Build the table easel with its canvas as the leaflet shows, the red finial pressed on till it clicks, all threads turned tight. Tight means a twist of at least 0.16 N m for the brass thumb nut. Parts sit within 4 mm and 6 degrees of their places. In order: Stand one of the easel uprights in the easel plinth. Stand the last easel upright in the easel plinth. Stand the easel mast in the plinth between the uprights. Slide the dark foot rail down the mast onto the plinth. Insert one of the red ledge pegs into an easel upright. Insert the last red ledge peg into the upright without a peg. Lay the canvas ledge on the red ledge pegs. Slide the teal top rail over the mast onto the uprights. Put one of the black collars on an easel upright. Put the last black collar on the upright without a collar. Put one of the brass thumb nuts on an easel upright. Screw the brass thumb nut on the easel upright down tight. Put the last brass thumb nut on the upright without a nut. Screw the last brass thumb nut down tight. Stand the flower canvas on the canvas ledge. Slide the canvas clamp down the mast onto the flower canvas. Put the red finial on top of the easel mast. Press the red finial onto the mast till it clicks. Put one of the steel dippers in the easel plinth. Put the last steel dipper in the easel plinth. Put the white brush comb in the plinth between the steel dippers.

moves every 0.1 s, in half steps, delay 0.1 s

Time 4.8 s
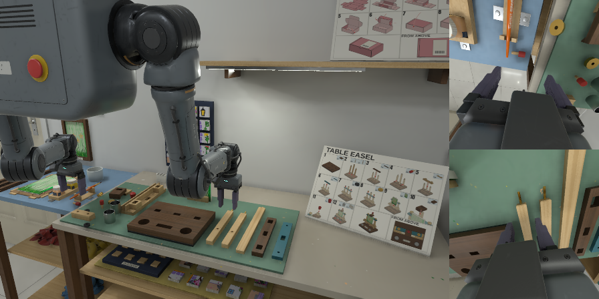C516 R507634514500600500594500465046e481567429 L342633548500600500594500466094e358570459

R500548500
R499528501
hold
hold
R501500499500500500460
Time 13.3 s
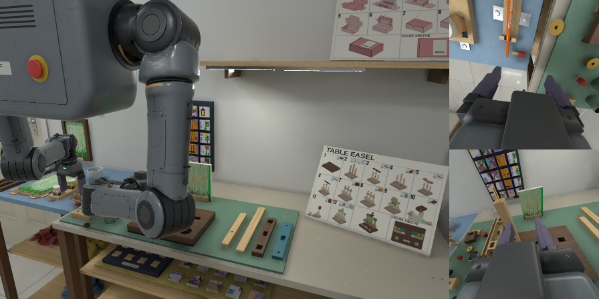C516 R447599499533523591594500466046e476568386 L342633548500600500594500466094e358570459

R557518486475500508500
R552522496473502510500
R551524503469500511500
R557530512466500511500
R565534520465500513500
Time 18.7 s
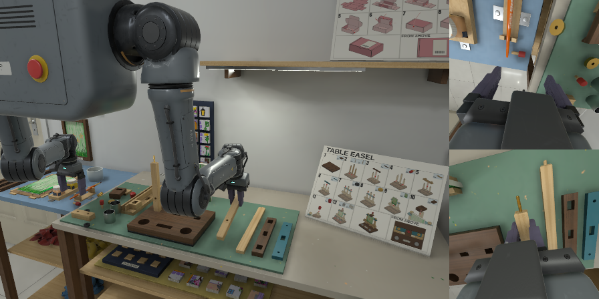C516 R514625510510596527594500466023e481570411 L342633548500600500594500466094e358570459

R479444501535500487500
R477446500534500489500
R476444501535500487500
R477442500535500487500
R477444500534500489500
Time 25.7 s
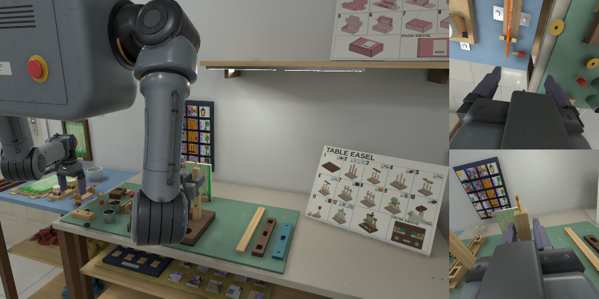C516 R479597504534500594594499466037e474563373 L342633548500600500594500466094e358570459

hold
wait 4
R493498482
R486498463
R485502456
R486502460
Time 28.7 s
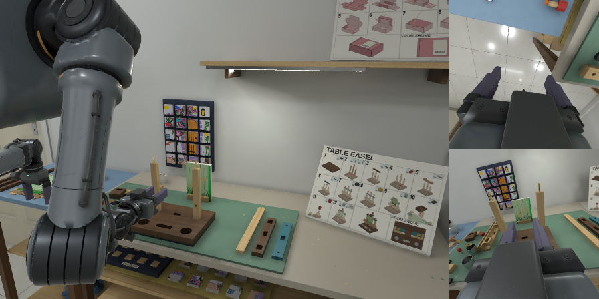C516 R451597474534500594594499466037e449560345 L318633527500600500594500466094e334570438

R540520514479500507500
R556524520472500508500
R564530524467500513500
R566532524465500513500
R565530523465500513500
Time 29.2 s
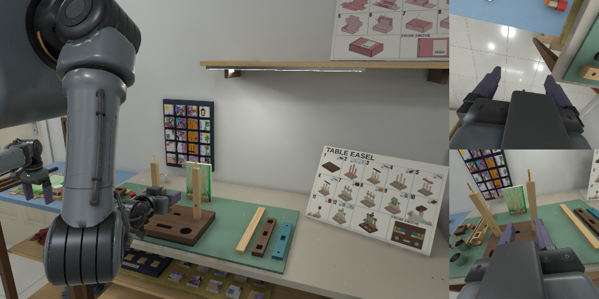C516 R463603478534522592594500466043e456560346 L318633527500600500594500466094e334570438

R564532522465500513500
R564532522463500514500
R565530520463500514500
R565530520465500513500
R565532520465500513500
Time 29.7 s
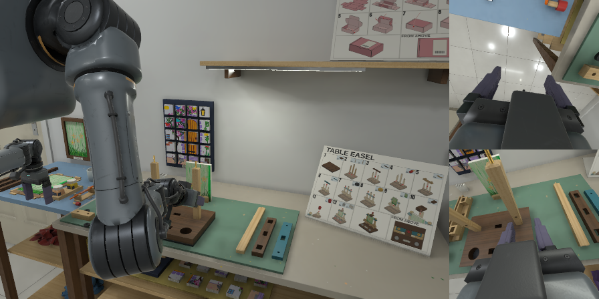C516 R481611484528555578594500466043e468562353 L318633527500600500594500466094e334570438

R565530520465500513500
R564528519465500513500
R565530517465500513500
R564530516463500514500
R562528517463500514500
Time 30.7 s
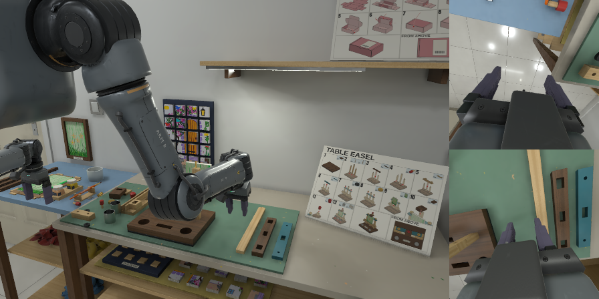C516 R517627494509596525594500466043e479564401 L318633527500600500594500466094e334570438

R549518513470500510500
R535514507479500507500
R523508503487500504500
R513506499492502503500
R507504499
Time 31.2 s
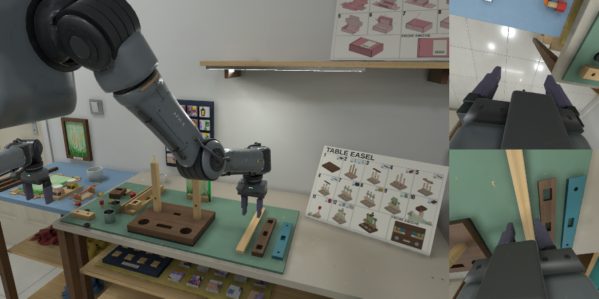C516 R528631497501600502594500466043e490552423 L318633527500600500594500466094e334570438

R503502500
hold
hold
hold
hold
R500526500
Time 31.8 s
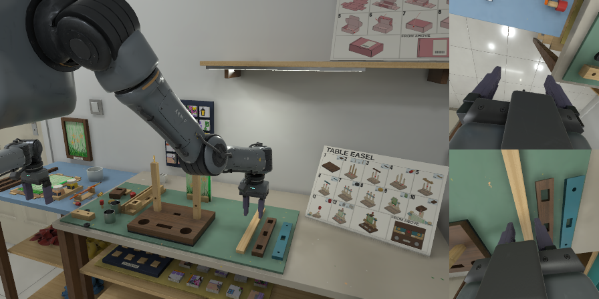C516 R529632497500600500594500465043e491551424 L318633527500600500594500466094e334570438

R499552501
R499558501
R500548500
R500528500
hold
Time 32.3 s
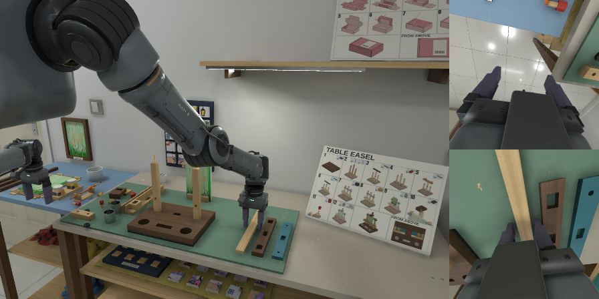C516 R529644497500600500594500465043e492547429 L318633527500600500594500466094e334570438

hold
R500500500500500500460
R500500500500500500460
R500500500500500500460
hold
R500500500500500500469
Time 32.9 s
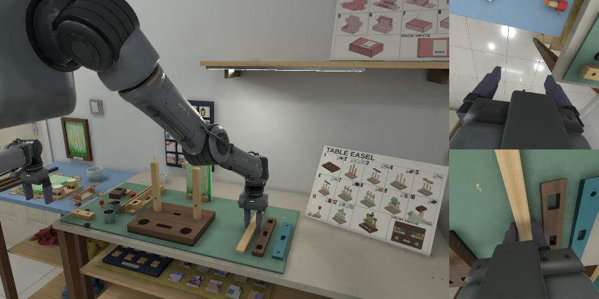C516 R529645497500600500594500465028e492546430 L318633527500600500594500466094e334570438

R500500500
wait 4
R497474500
R493450499
R489452497506500497500
R477460497513500496500
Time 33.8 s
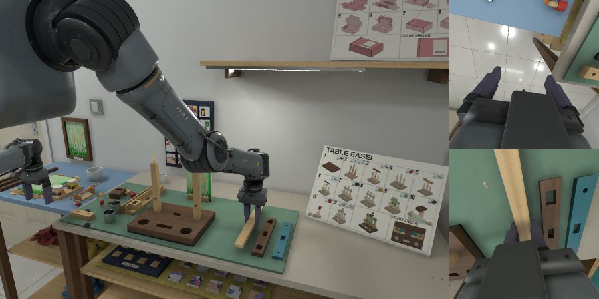C516 R528638497501600501594500465027e491550426 L318633527500600500594500466094e334570438

R460460494521500493500
R448452490530500490500
R439446487533498487500
R436442487534498489500
R435440488535500487500
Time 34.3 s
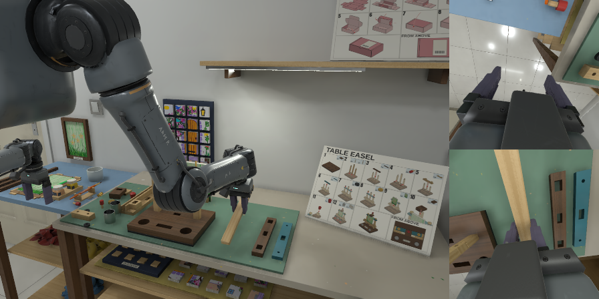C516 R515624495510596525594499466027e480564404 L318633527500600500594500466094e334570438

R435438488535500487500
R434438487537500489500
R434438490537500489500
R432438488537498486500
R432436488537498486500e543466418
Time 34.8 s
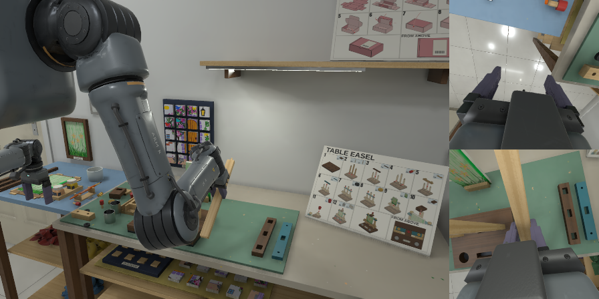C516 R497607491521581555594499465027e478565374 L318633527500600500594500466094e334570438

R432436486537498489500e527472439
R434438487537500489500
R441446491535500487500
R452456497534502486500
R460466505531502489500
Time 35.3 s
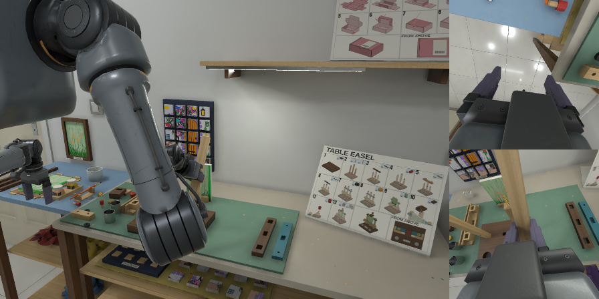C516 R479590488528554579594500467027e483560358 L318633527500600500594500466094e334570438

R463478514527500490500
R457490531528500489500
R450498549531502489500
R450510563534500489500
R456520569535500487500
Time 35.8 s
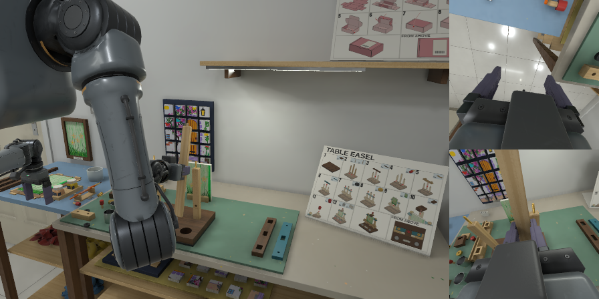C516 R467587497534526591594500465027e470565361 L318633527500600500594500466094e334570438

R466522565533500487500
R470520555527498490500
R480520534517498494500
R490520516
R497516506
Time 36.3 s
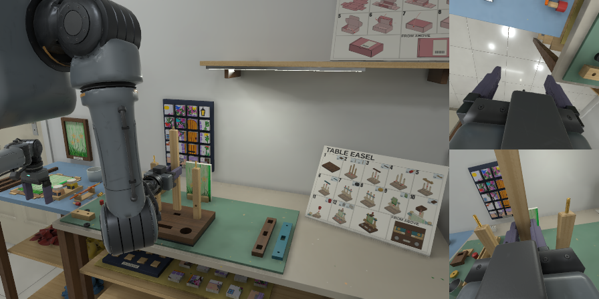C516 R459593511534500594594499466027e459570377 L318633527500600500594500466094e334570438

R500512503500500500500
hold
hold
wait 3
R500502497
R500504497501500501500
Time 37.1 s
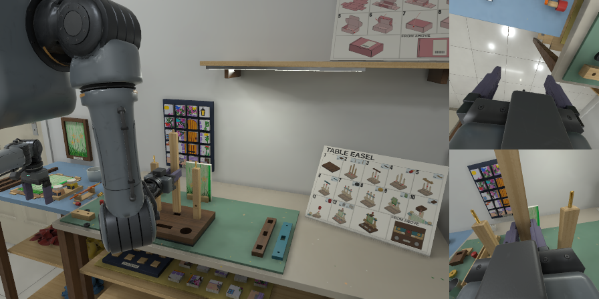C516 R459595511534500594594500466027e458570379 L318633527500600500594500466094e334570438

R500508497
R500512500
R500514500
R500514500
R500518500
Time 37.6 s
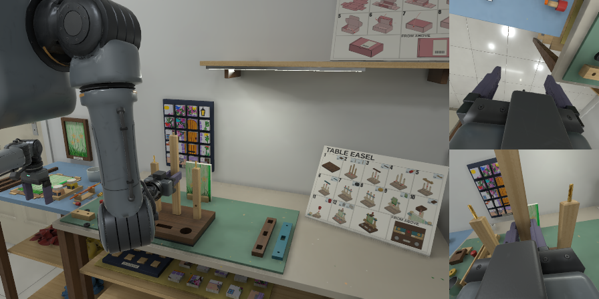C516 R459598511534500594594500466027e457570379 L318633527500600500594500466094e334570438

R500520500
R500520500
R500518500
hold
R500504500
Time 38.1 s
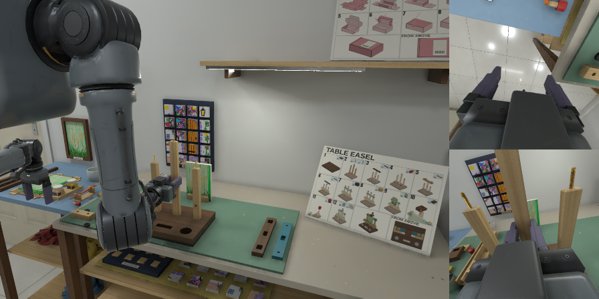C516 R459603511534500594594500466027e456570381 L318633527500600500594500466094e334570438

hold
hold
R500502500500500500514
hold
hold
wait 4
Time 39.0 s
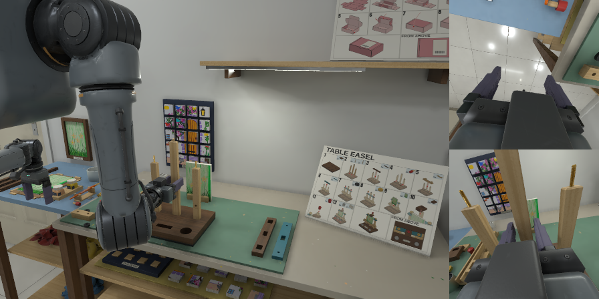C516 R459603511534500594594500466041e456570381 L318633527500600500594500466094e334570438

hold
hold
hold
R494500475
R492502449500500500517
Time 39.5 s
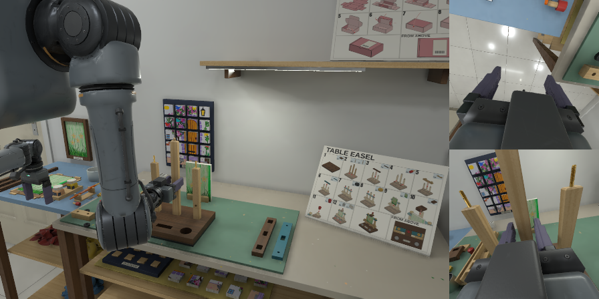C516 R459603511534500594594500466041e456570381 L318633527500600500594500466094e334570438

R502508442496500501500e517494455
R520510452492500503500
R543516461483500506500
R561524462475500508500
R575530456469500511500
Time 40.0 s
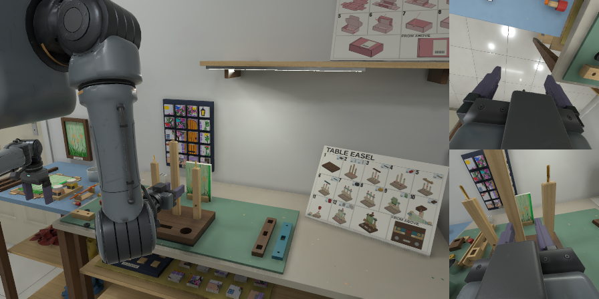C516 R462605498534508594594500466052e461568368 L318633527500600500594500466094e334570438

R586534451467500513500
R592534448466500511500
R592534448466500511500
R591534447466500511500e582454469
R591534447466500511500e584448476
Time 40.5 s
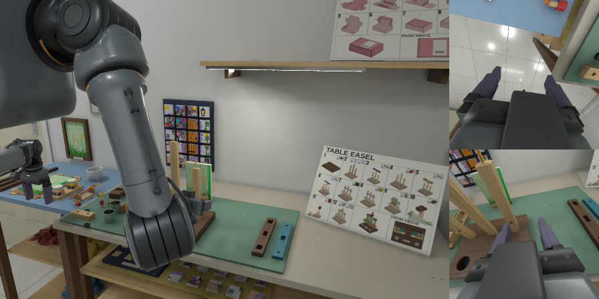C516 R486615484531540586594500466058e480559356 L318633527500600500594500466094e334570438

R592534445466500511500
R591534447467500513500
R589534445466500514500
R589532445465500513500
R582530449469500511500
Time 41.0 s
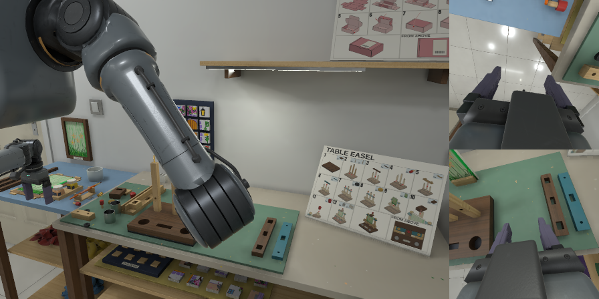C516 R511624468525569568594500466058e501545351 L318633527500600500594500466094e334570438

R571526455473500510500
R551518466479500507500
R533512479487500504500
R517508489492500503500
R510504493
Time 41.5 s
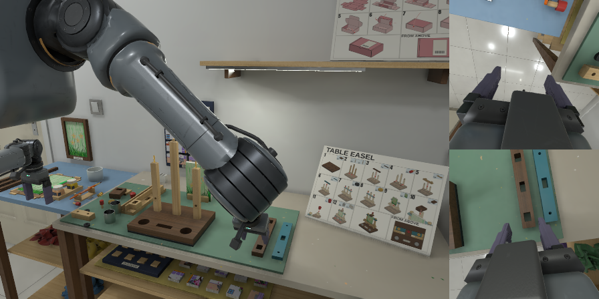C516 R528630458519584552594500466058e511537353 L318633527500600500594500466094e334570438

hold
R499502499499500501500
hold
R500500500
hold
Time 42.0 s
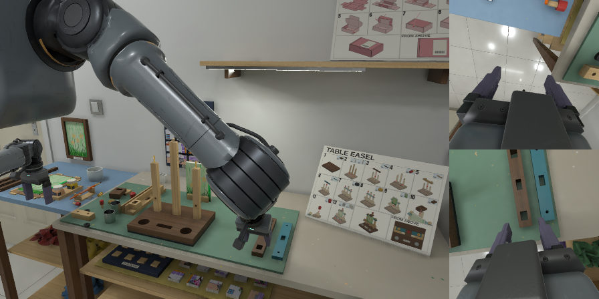C516 R529631457518585549594500466058e511537354 L318633527500600500594500466094e334570438

hold
hold
R501526507
R504550513
R504554516
R504546513
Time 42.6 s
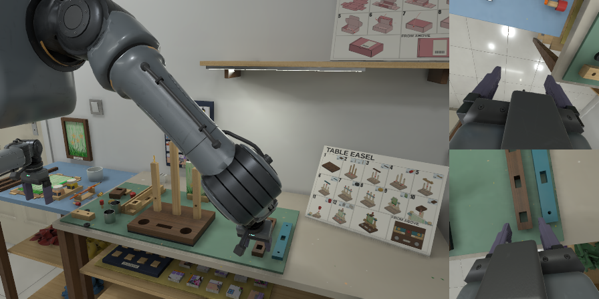C516 R530638459518585549594500466058e509540357 L318633527500600500594500466094e334570438

R503526506
R500508503
hold
R501500499500500500460
R501500499500500500460
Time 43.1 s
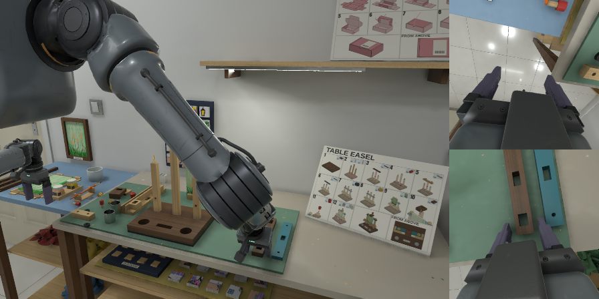C516 R530643460518585549594500466058e507545360 L318633527500600500594500466094e334570438

R501500499500500500460
R500500500500500500460
R500500500500500500462
hold
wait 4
R499476501
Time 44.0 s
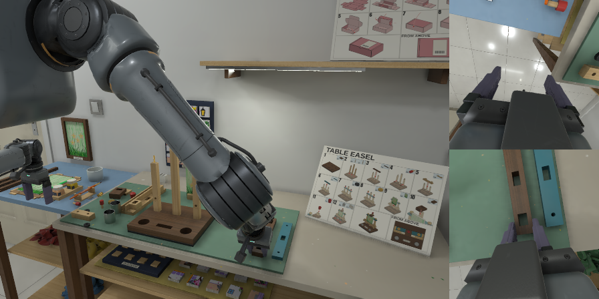C516 R530643460518585550594500466035e507544360 L318633527500600500594500466094e334570438

R497452503e523472486
R496448507500494500500
R491452511500488500500
R482448515500480500500
R474440523500474500500
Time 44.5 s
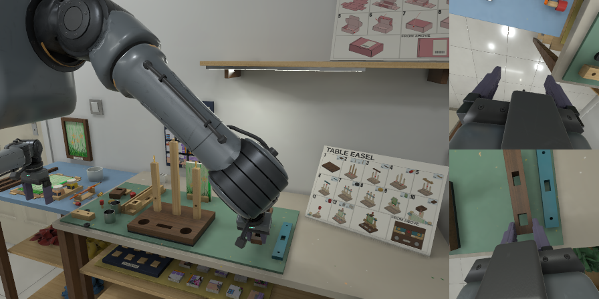C516 R529631461515585550596500472035e512539358 L318633527500600500594500466094e334570438

R472428528501468501500
R469420531501466501500
R465418530500464500500
R465416530500464500500
R466416531501464501500
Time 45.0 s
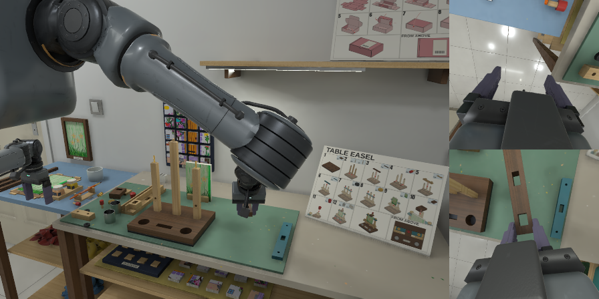C516 R520610469499585552600500503035e520528360 L318633527500600500594500466094e334570438

R466418531501464501500
R466418528500464500500
R465418530500464500500
R467418530500466500500
R466418528501466501500
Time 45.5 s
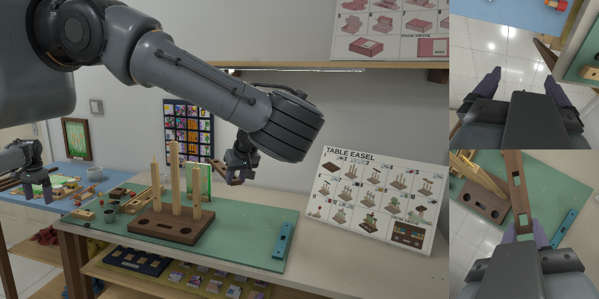C516 R510587477481585549593500537035e527521369 L318633527500600500594500466094e334570438

R465418530501464501500
R466418528499464501500e517476562
R466416528499464501500e521458564
R469418528501464501500e518454564
R469430525501466501500e512460561
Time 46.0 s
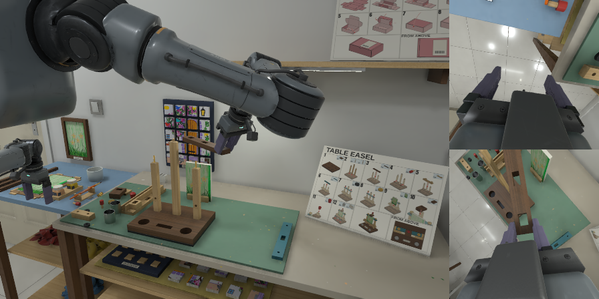C516 R501564485465585539575500566035e531515384 L318633527500600500594500466094e334570438

R472444522500468500500e507466558
R474460523500472500500e501476552
R472474525501478501500e498480549
R457494537500476503500e493484561
R445510549501470501500e487480578
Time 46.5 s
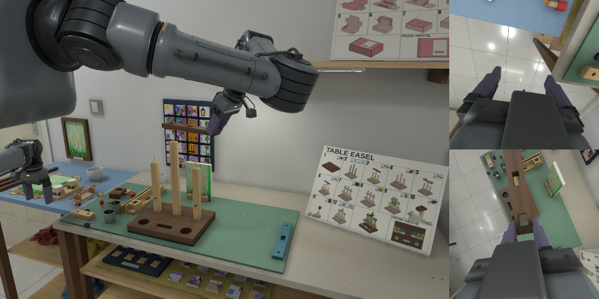C516 R493552491456585528554500584035e533507400 L318633527500600500594500466094e334570438

R446518548500470500500e484476575
R460520537500476500500e486478559
R477522523501486501500e490490535
R489520511e497492514
R493516504e501492501
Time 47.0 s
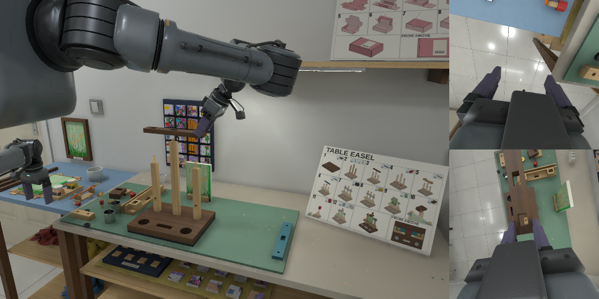C516 R482558501450585518534501594035e529502417 L318633527500600500594500466094e334570438

R499510501501500499500
hold
hold
R500500500
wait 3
R500500497499500501500
R499504496e503492494
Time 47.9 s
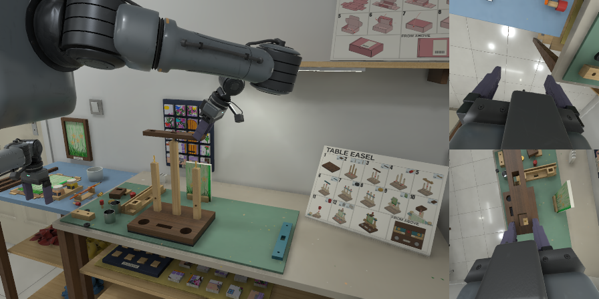C516 R481560502451585518534500594035e529501417 L318633527500600500594500466094e334570438

R500510497e503492497
R500516497e503494497
R499518499
R500516500
R501518501
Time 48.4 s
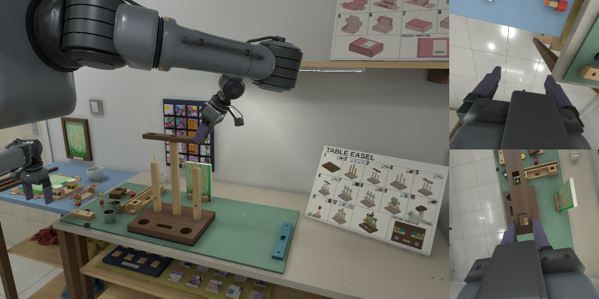C516 R481563501450585518534501594035e530500417 L318633527500600500594500466094e334570438

R500522500
R500532500
R500546500
R500556500
R500562500
